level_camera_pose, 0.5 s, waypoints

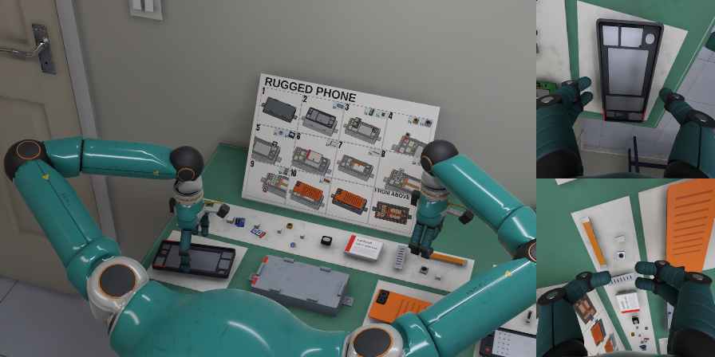R 308 1243 1257, 0 100 0, -51 0 -86, 29, tips 0 -27 129, 12 19 131, -12 19 131. L -188 1280 1301, -1 100 1, -19 1 -98, 95, tips 0 57 145, 12 -55 147, -12 -55 147. Base. Camera 1331, -1 64 77, 100 2 0
R577811564500600500449500414029t500500500i500500500m500500500 L453820575499600501481501402095t500500500i500500500m500500500 B500500500

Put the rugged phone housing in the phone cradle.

R577811564500600500449500414019t500508499i500498499m500498500 L453820575499600501482501402095
